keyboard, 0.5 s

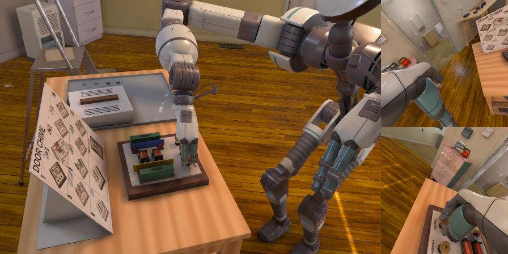R 23 668 792, 1 100 0, 0 0 -100, 11, tips 16 42 152, 34 72 154, 9 75 155. L 325 437 494, 0 100 0, 72 0 70, 119, tips 22 14 152, 30 -130 154, 6 -130 154. Base. Camera 732, 3 57 82, 100 -5 0

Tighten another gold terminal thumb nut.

R> d2 r1 s1 e21 x11 thumb 2 0 0 middle 0 -1 0
